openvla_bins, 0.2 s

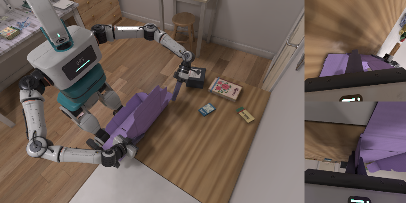R -60 188 1023, 52 -25 82, -80 -46 37, 3. L 129 -17 1102, -30 92 24, 8 27 -96, 0. Base. Camera 1728, -10 -58 -81

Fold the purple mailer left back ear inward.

128 128 128 128 128 128 0 120 141 125 126 133 128 0 128 128 128
